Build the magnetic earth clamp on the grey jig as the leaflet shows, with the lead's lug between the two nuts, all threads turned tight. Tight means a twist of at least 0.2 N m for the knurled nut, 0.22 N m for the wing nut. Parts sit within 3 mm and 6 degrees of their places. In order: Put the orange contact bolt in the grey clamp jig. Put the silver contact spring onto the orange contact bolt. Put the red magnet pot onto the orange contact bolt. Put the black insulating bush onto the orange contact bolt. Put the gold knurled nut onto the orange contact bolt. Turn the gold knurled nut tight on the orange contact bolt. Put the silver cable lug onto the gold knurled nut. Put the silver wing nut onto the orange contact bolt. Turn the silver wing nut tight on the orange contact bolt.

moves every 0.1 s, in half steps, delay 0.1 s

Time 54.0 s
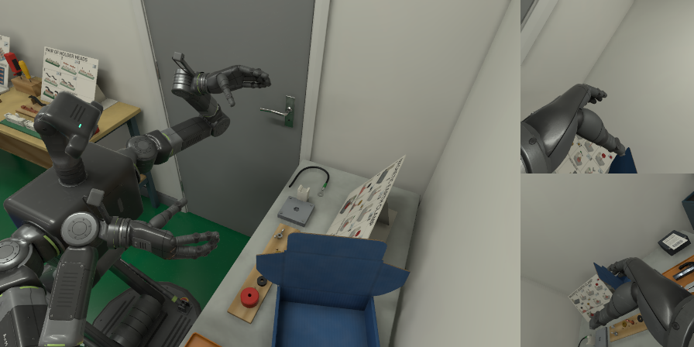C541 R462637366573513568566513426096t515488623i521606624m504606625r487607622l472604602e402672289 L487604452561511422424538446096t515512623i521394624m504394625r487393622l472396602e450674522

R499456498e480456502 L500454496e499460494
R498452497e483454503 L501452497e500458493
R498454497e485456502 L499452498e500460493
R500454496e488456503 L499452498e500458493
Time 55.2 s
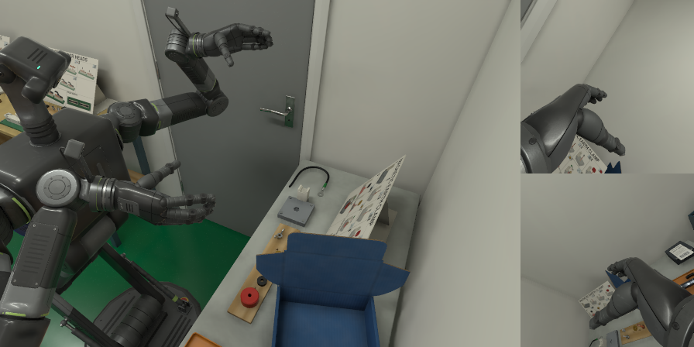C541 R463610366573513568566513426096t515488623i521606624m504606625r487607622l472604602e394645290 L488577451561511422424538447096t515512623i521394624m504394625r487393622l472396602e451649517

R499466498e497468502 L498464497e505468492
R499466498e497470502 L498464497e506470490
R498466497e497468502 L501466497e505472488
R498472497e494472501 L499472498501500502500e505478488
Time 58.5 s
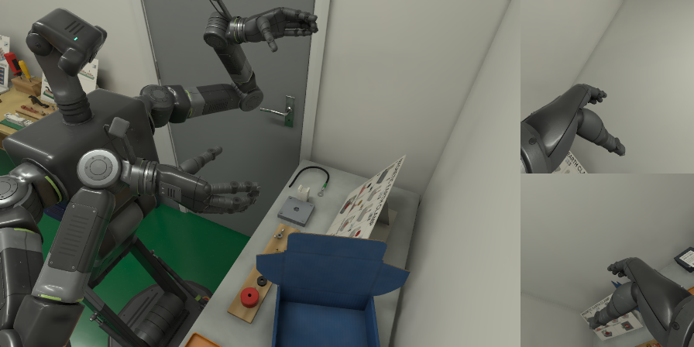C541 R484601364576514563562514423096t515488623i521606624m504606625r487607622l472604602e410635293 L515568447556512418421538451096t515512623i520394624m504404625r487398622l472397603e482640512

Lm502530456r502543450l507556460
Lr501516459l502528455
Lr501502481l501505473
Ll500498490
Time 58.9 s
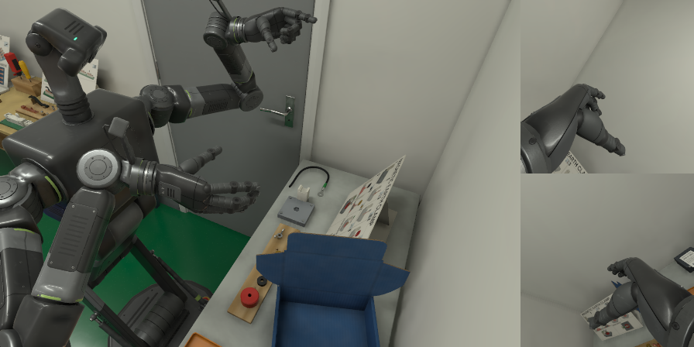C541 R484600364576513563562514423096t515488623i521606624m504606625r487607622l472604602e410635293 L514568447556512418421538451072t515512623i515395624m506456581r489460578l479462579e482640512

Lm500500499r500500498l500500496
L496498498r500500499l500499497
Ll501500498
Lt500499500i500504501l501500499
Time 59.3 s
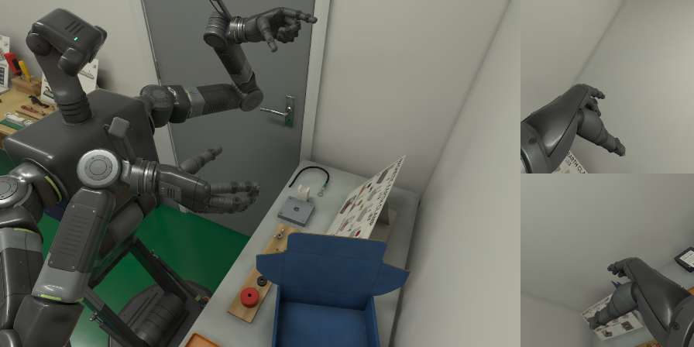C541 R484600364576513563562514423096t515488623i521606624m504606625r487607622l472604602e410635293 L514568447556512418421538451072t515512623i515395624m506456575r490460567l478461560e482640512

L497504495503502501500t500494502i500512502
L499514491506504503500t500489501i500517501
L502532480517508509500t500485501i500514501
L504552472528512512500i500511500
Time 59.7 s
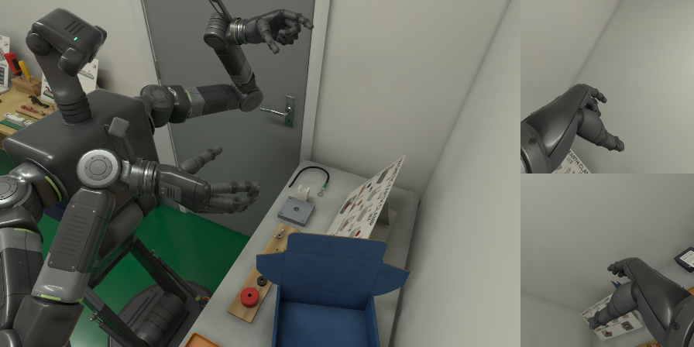C541 R484600364576513563562514423096t515488623i521606624m504606625r487607622l472604602e410635293 L514569447555513418420538453060t515506625i515407626m506456575r490460566l479461560e482640512

L507572461537516515500t500490500i500512500
L509590453544520520500t500489500i500511500
L511598447547524521500t500489500i500512500
L508600447547524517500t500490500
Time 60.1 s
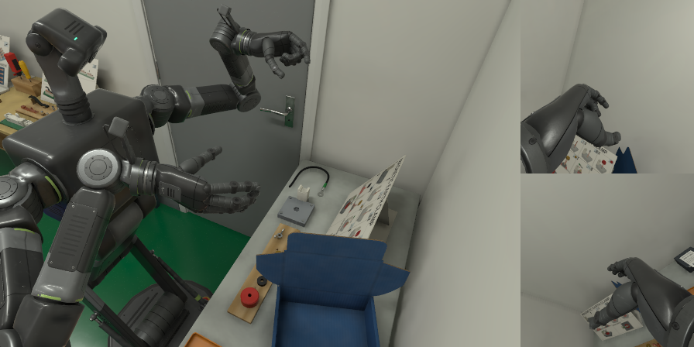C541 R484600364576513563562514423096t515488623i521606624m504606625r487607622l472604602e410635293 L516586439542542419411537473034t515489625i515424626m506456575r490460566l479461560e480641514

L508602447546526510500t500491500i500506500
L505602449544528504500t500491500i500504500
L503604450543532498500t500499499i500504499
L499604452539532491500t501489497i502514496m500500498r500499498l500500499
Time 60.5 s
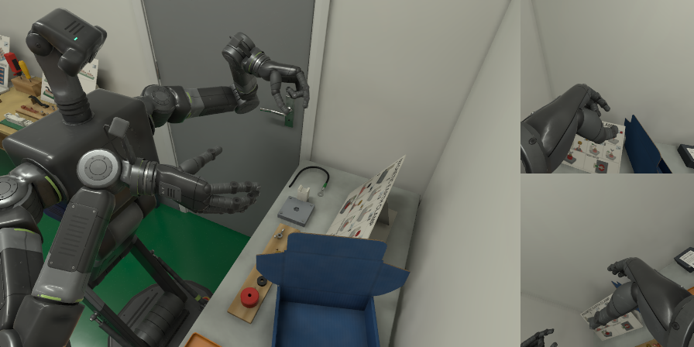C541 R484601364576513563562514423096t515488623i521606624m504606625r487607622l472604602e410635293 L517608429524567430406535501019t515478625i515431626m506456574r490460566l479461560e479644514

L496606454532534483500t500497500i500501500m499500500r500499500l501500500
L491608457527536475500t500494499i500504499m500500499r500500499l500500499
L488610460522538471500t499504501i499493502m500500501r500500501l500500501
L485610462518540468500t499501501
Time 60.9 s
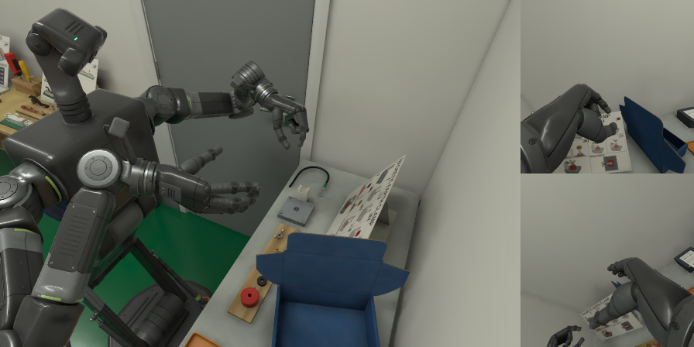C541 R484601364576513563562514423096t515488623i521606624m504606625r487607622l472604602e410635293 L517630420518579442415543531010t516473623i516438624m506456574r490460565l479461559e475652515

L481608465515538470500
L480610466514536473500
L478610467517534478500t500499500
L476612468522534482500
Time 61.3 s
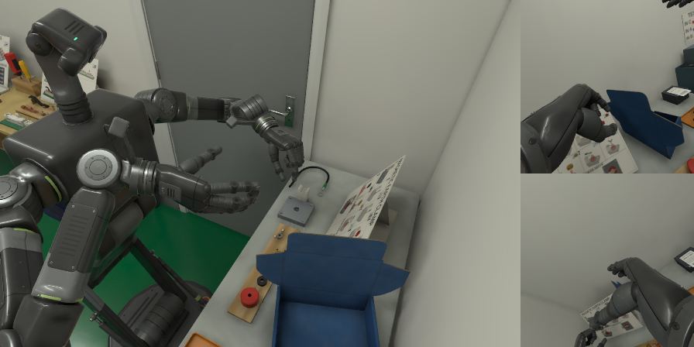C541 R484600364576513563562514423096t515488623i521606624m504606625r487607622l472604602e410635293 L514652414519582446436552556015t515474625i515433626m506456574r490459566l479461560e466661519

L476610468526532489500
L476610468532530495500
L475608466538528501500
L475608466545524506500
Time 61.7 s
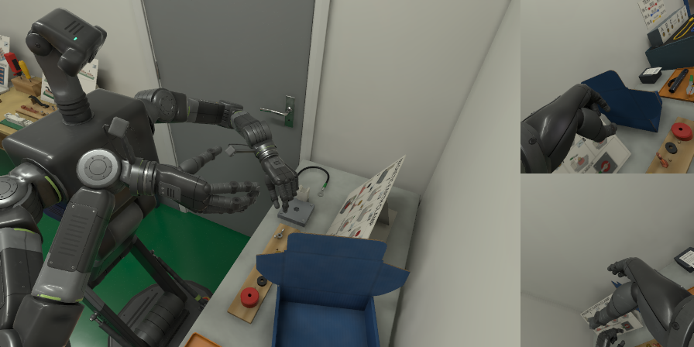C541 R484600364576513563562514423096t515488623i521606624m504606625r487607622l472604602e410635293 L509675408514590459453543577014t515474624i515433626m506456574r490459566l479461560e465664518

L476608468547522509500
L478604471547518509500
L481600476540514509500
L484592481532512507500
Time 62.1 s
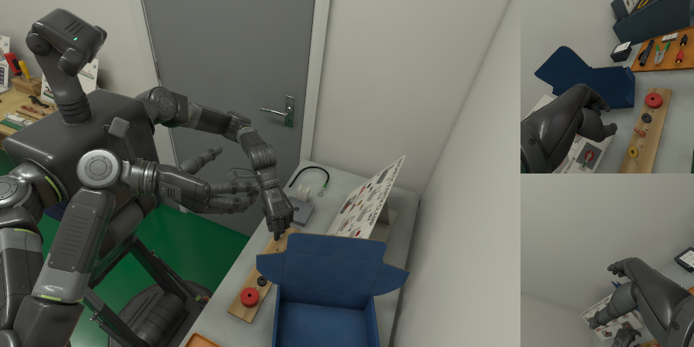C541 R484601363576513563562514423096t515488623i521606624m504606625r487607622l472604602e410635293 L505697403504599487464513592014t515474624i515433626m506456574r490459566l479461560e472670506

L488578488521508504500
L492562495511504503500
L496544498
L497528499
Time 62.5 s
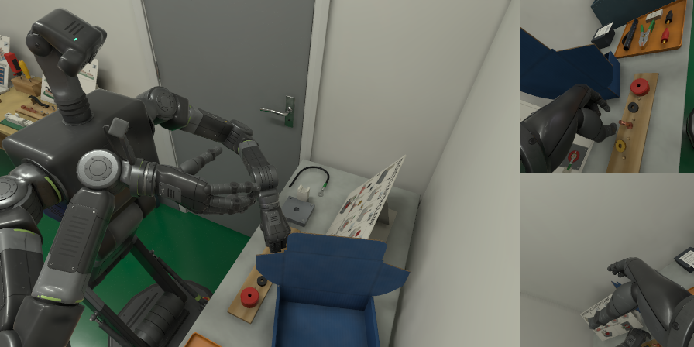C541 R484601363576513563562514423096t515488623i521606624m504606625r487607622l472604602e410635293 L503712401500600500468500595014t515474624i515433626m506456574r490459566l479461560e473675498

L497514499
L498502501
hold
hold
hold
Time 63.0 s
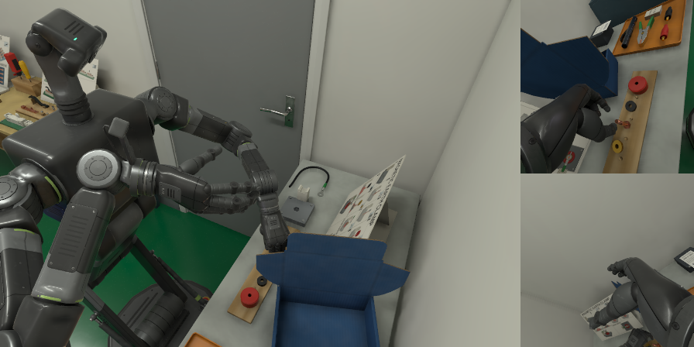C541 R484601363576513563562514423096t515488623i521606624m504606625r487607622l472604602e410635293 L503715401500600500468500595014t515474624i515433626m506456574r490459566l479461560e472676498

hold
hold
L498496501
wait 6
L497506502
L495514503
L495526503502500499500
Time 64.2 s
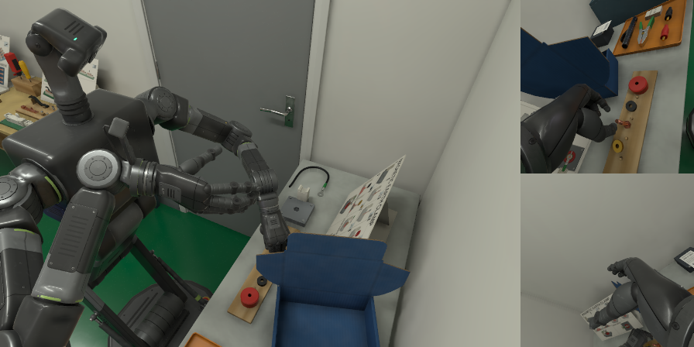C541 R484601363576513563562514423096t515488623i521606624m504606625r487607622l472604602e410635293 L503715401500600500468500595014t515474624i515433626m506456574r490459566l479461560e472676498

L497530502
L497530502
L498528501
L498524501
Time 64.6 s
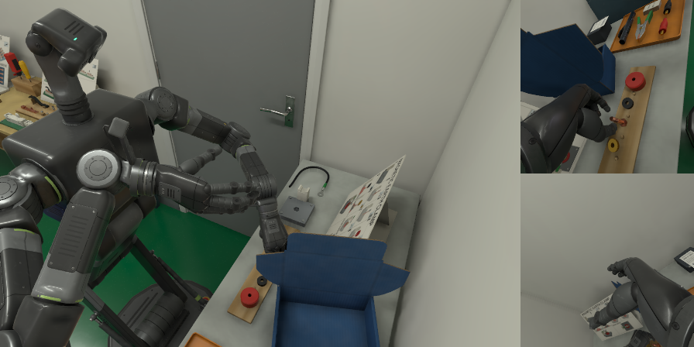C541 R484601363576513563562514423096t515488623i521606624m504606625r487607622l472604602e410635293 L503720402500600500468500595014t515474624i515433626m506456574r490459566l479461560e470677498

L497518499
L497510499
L497506499
hold
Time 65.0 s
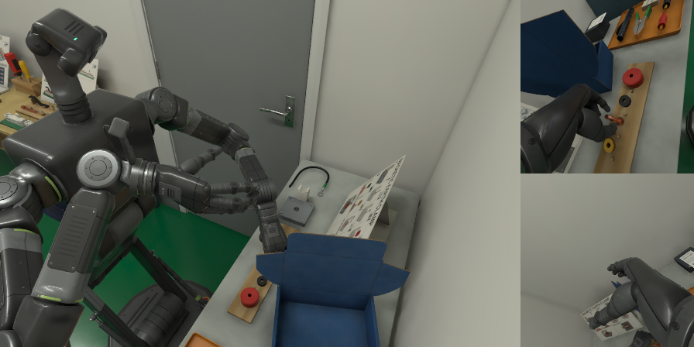C541 R484601363576513563562514423096t515488623i521606624m504606625r487607622l472604602e410635293 L502725402500600501468500595014t515474624i515433626m506456574r490459566l479461560e469679498

hold
hold
Lt500495500i500506500
hold
Lt500495500i500506500
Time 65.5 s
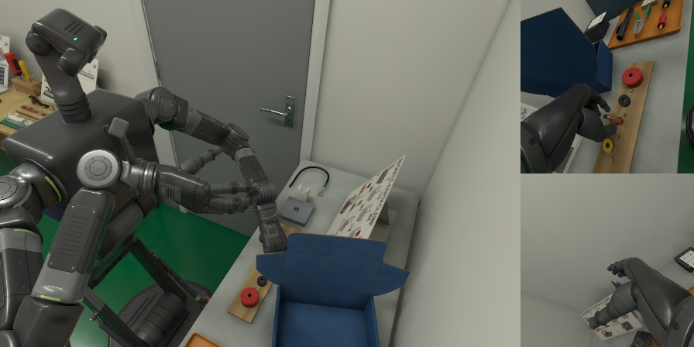C541 R484601363576513563562514423096t515488623i521606624m504606625r487607622l472604602e410635293 L502726402500600500468500595013t515473625i515434626m506456574r490459566l479461560e469679498

Lt500495500i500506500
Lt500495500i501506500
Lt500495500i501507500
Lt500495500i501507500
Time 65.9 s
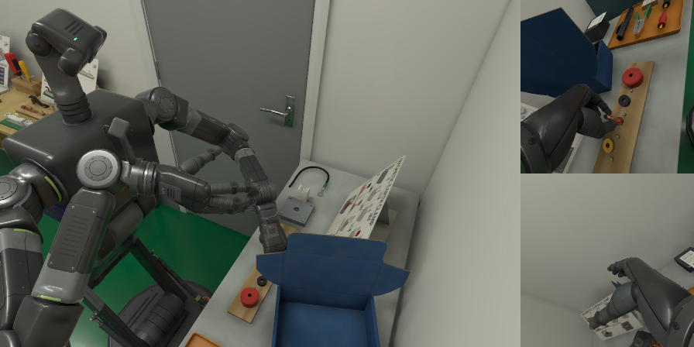C541 R484601363576513563562514423096t515488623i521606624m504606625r487607622l472604602e410635293 L502726402500600500468500595003t515467625i516441626m506456574r490459566l479461560e469679498

Lt500498499i500504499
Lt501493498i501507497m500500498r500500498l500500498
Lt501491497i501507497m500500497r500500497l501500497
Li501504498m500500497r500500497
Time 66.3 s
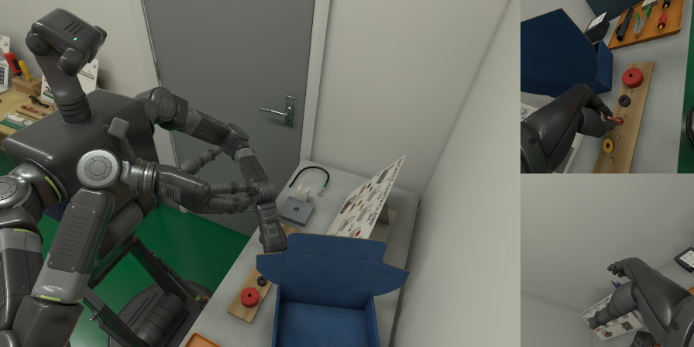C541 R484601363576513563562514423096t515488623i521606624m504606625r487607622l472604602e410635293 L502725402500600500468500595000t515467625i516447626m506456574r490459566l479461560e469679498

Lt501492497i501502498m500500497r500500497l501500497
Lt501494498i500501499m500500497r500500497
Lt501494498m500500497
Lr500499498l500499499
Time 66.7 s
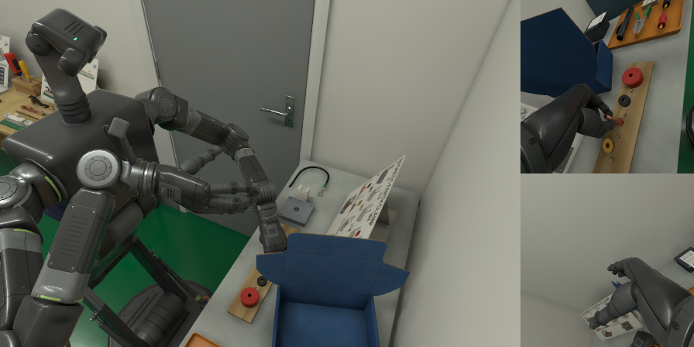C541 R484601363576513563562514423096t515488623i521606624m504606625r487607622l472604602e410635293 L502726402500600501468500595000t515465624i516444626m506456570r490460562l479461556e469679498

Lt501496499i501505498
hold
hold
L500492500
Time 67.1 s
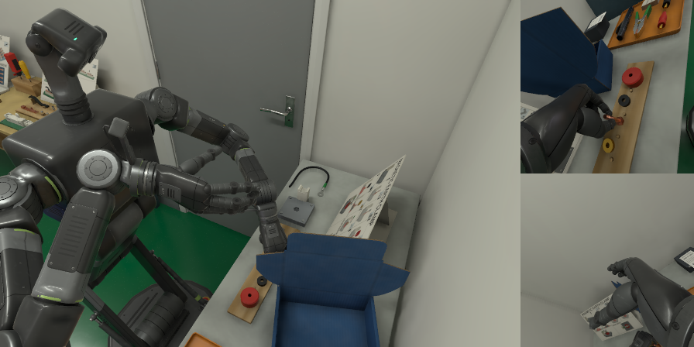C541 R484601363576513563562514423096t515488623i521606624m504606625r487607622l472604602e410635293 L502726402500600501468500595000t515465624i516444626m506456568r490459560l479460555e469679498

L498484501
L498464501499500498500
L499446503
L504436511493498492500
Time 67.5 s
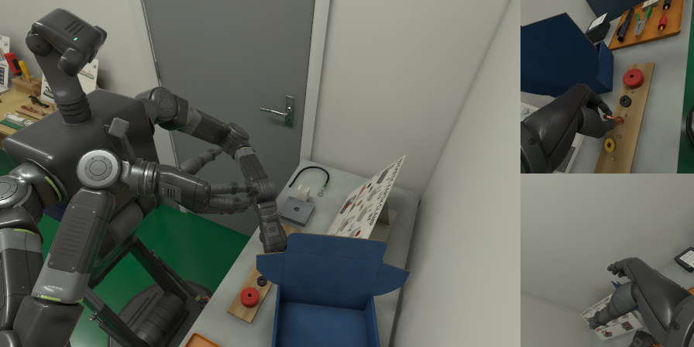C541 R484601363576513563562514423096t515488623i521606624m504606625r487607622l472604602e410635293 L502724402500600500468500595000t515465624i516444626m506456568r490459560l479460555e470678498

L510438524486494485500
L516454544477492476500
L525468558470490469500t500495499
L531480568464488463500t501494498i501506498
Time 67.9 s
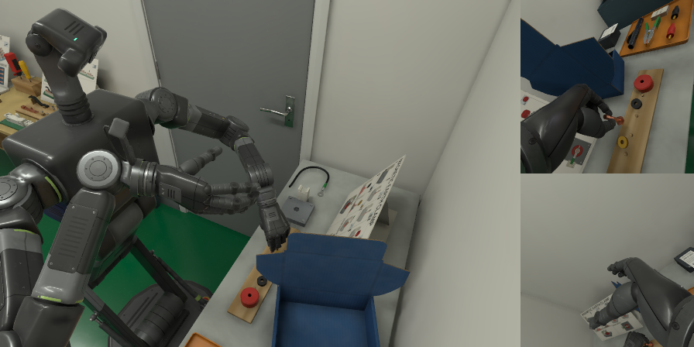C541 R484601363576513563562514423096t515488623i521606624m504606625r487607622l472604602e410635293 L505712406510599492466511593000t515465624i516444626m506456568r490459560l479460555e468674506

L531484568463486461500t501493498i501507498m500500499l500500499
L531488572466480466500t501492498m500499498r499499498l500499498
L532488574470476473500t501493498i501508497m500499498
L538492580477468485500m500500498
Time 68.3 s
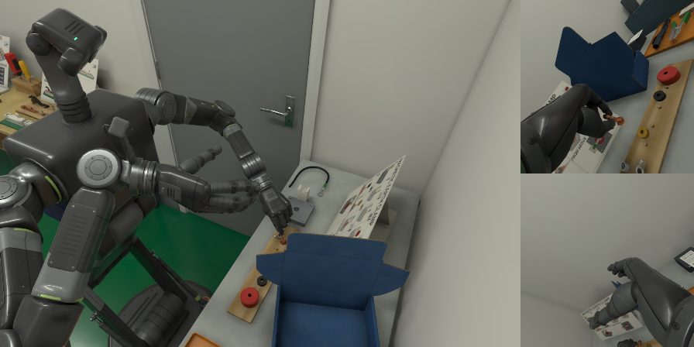C541 R484600364576513563562514423096t515488623i521606624m504606625r487607622l472604602e410635293 L512708419535589472463541584000t515464624i516444626m506456567r490459559l479459554e454668523

L541494585486464499500r500499499
L541496590496464514500e457498518
L540496588508468525500e498464524
L540496588518474538500e540422532
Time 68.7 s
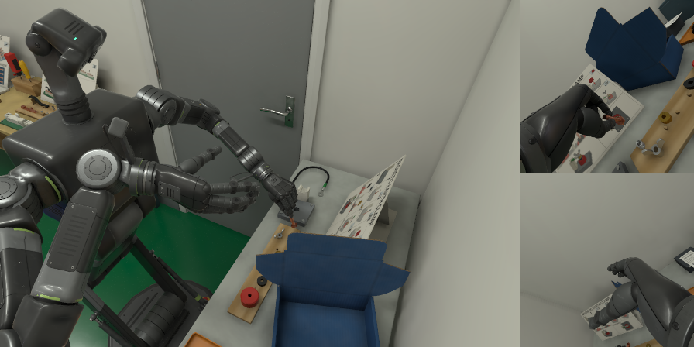C541 R484600364576513563562514423096t515488623i521606624m504606625r487607622l472604602e410635292 L520707435544585471448550569000t515465624i516445625m506456565r490458558l478459553e440670528

L539496586524480544500e568386532
L536498581525482546500e574374524
L533502576523484542500e562398507
L527512565520486537500
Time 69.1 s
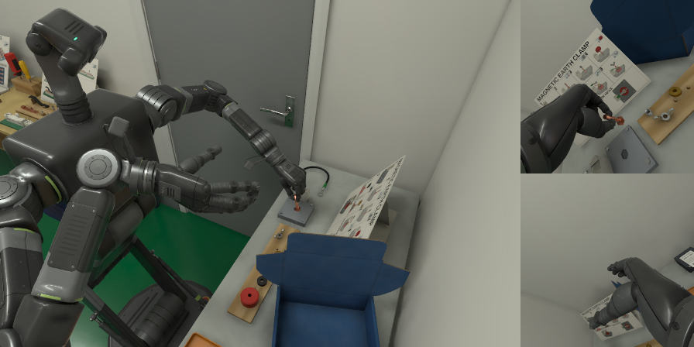C541 R484600364576513563562514423096t515488623i521606624m504606625r487607622l472604602e410635293 L526707451525596486429528565000t515465624i516445625m506456565r490457558l478459553e450651534

L519524552514490529500
L508534530510494517500
L504538514505498509500
L500530504
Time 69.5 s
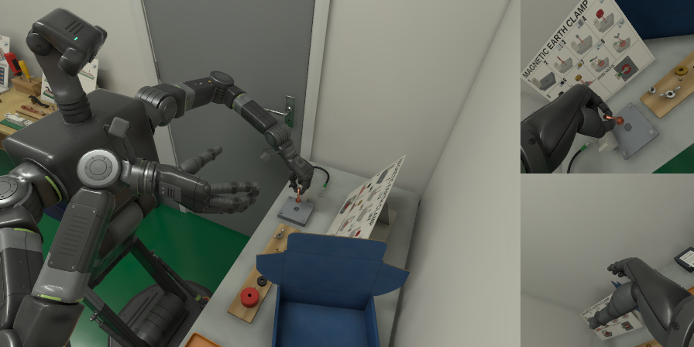C541 R484601364576513563562514423096t515488623i521606624m504606625r487607622l472604602e410635292 L530712464502600499420502559000t515465624i516445625m506456565r490457558l478459553e456646533

L500518500
L498506497
L498502497
hold
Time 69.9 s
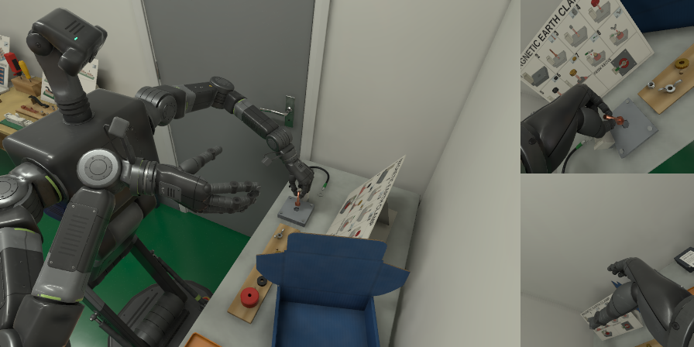C541 R484600364576513563562514423096t515488623i521606624m504606625r487607622l472604602e410635292 L530717465501600500420500559000t515465624i516445625m506456565r490457558l478459553e456650532

hold
hold
hold
hold
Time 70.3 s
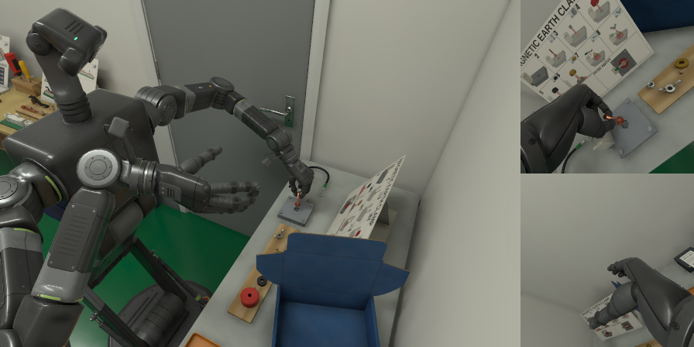C541 R484600364576513563562514423096t515488623i521606624m504606625r487607622l472604602e410635292 L530717465501600500420500559000t515465624i516445625m506456565r490457558l478459553e456650532

hold
L497504499
L496512500503500501500
L497522502504500500500
L497526502504500500500
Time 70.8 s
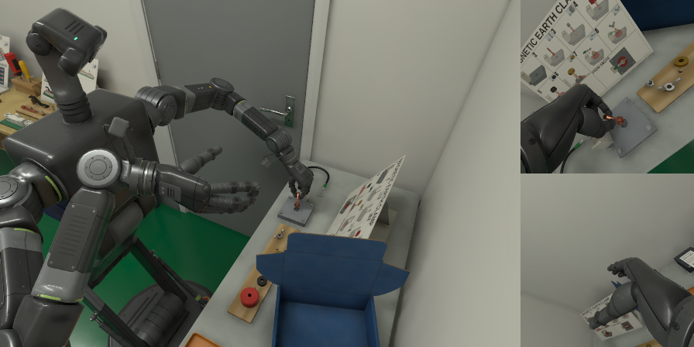C541 R484600364576513563562514423096t515488623i521606624m504606625r487607622l472604602e410635292 L530719465500600501420500560000t515465624i516445625m506456565r490457558l478459553e455651531

L497524499
L497518499
L499512498
L499510498
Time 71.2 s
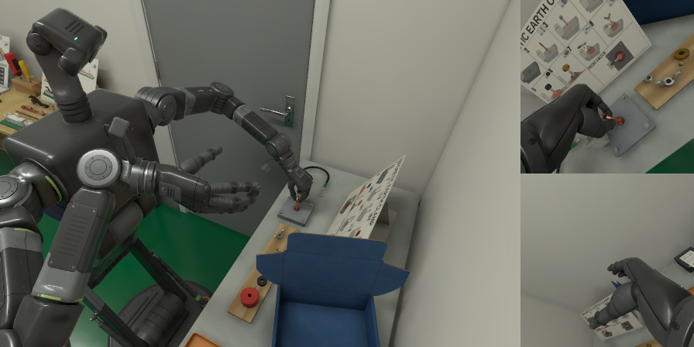C541 R484600364576513563562514423096t515488623i521606624m504606625r487607622l472604602e410635292 L530723466500600502420499560000t515465624i516445625m506456565r490457558l478459553e455654530

L499508498
hold
L499500498
hold
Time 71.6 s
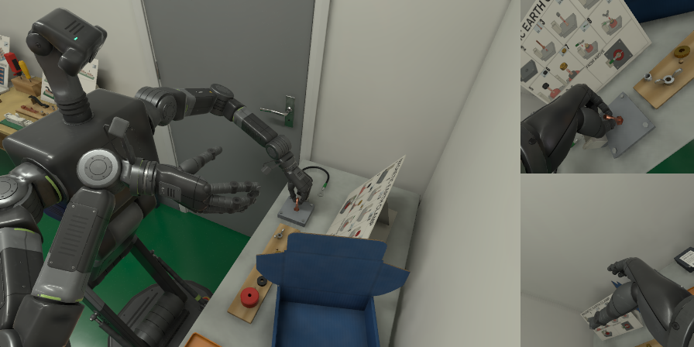C541 R484600364576513563562514423096t515488623i521606624m504606625r487607622l472604602e410635292 L530725466500600502420499559000t515465624i516445625m506456565r490457558l478459553e455656530

hold
L497498499
hold
hold
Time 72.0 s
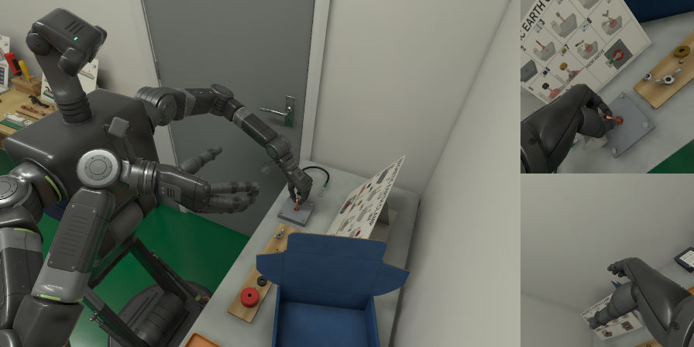C541 R484600364576513563562514423096t515488623i521606624m504606625r487607622l472604602e410635292 L530725466500600502420499559000t515465624i516445625m506456565r490457558l478459553e455656529

hold
Lt500496499i500503499
Lt500499500i500501500
Lt500501500i500499500
Lt500502500i500499500
Lt500502500i500498500
Lt500503500i499497500
Lt500508500i499490500m500500502r500501502l500501502
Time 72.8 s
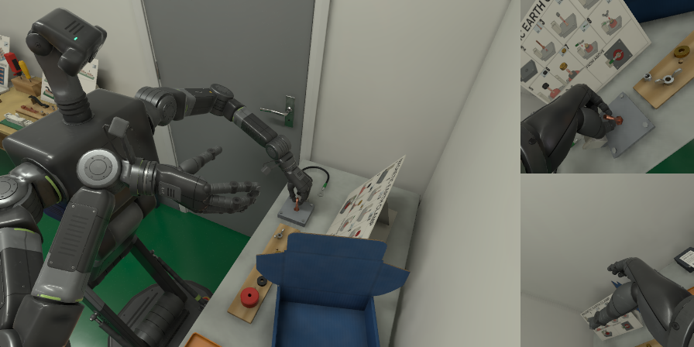C541 R484600364576513563562514423096t515488623i521606624m504606625r487607622l472604602e410635292 L530725466500600502420499560002t515467624i516443626m506456565r490457558l478459553e455656530

Lt500506500m500499504r500502504l500501504
L499498498m500500504r500500504
Lm500500504r500499504l500500503
Lr500500502
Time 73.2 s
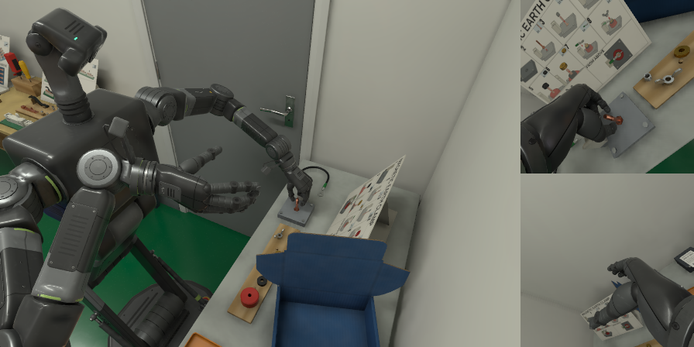C541 R484600364576513563562514423096t515488623i521606624m504606625r487607622l472604602e410635293 L530725466500600502420499559014t515473624i515434626m506455569r490459561l478460556e455656530

Lm500500502r500500502l500500502
L497492499m500500502
L497482499m500500502r500501501
L498466497501502502500m500500502r500501501l501501501
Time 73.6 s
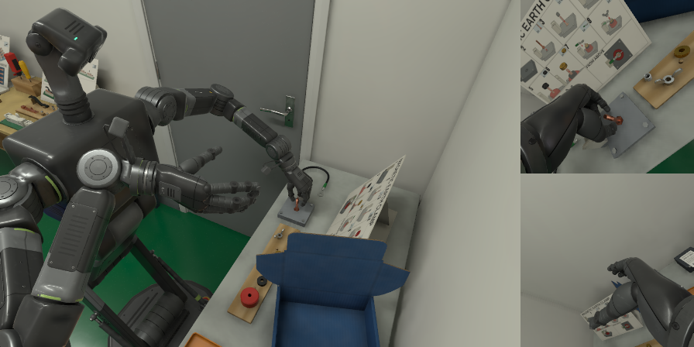C541 R484600364576513563562514423096t515488623i521606624m504606625r487607622l472604602e410635292 L530725466500600502420499559014t515474624i515433626m506456572r490458564l478460558e455656530

L495448491500504504500
L489440474499510510500t500502500i500498500r500501501
L479444452498522517500m500500501
L475460426497534518500
